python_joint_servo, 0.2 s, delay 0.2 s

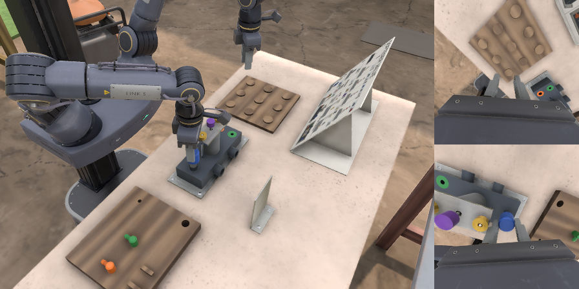R joints 4 42 39 82 -44 80 -162, 509 -92 118, 0 0 -100, 43 -90 0, 34. L joints -6 16 -7 88 -19 76 -131, 459 286 176, 0 0 -100, 72 -70 0, 31. Torso joints 436. Base. Camera 890 -570 806, -36 57 -73, 84 54 1
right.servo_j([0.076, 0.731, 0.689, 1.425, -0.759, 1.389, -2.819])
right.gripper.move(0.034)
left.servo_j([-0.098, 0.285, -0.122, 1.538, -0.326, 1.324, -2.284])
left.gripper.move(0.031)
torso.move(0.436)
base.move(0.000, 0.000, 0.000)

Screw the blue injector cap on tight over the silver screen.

right.servo_j([0.081, 0.734, 0.686, 1.435, -0.763, 1.377, -2.818])
right.gripper.move(0.022)
